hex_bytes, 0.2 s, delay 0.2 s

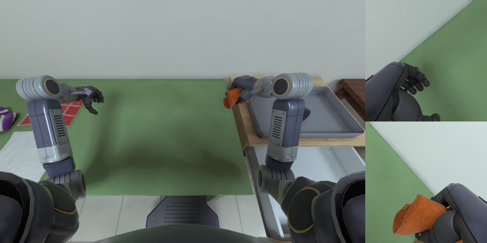R 215 434 413, -6 98 17, -34 -18 92, 13, tips 13 26 125, 21 55 126, 4 53 126, -13 49 122, -28 49 109. L -374 479 403, 0 100 0, 0 0 -100, 52, tips 15 -14 124, 21 -80 125, 4 -80 125, -13 -81 122, -27 -83 109. Base. Head 0 56. Camera 1411, 0 83 56, 100 0 0

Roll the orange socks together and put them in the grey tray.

6C27DF7F38167F187BFFF80080080080080080080080080080080080080080080080080080080080080074E800800800800800800800800800800800800800800800800800800800800
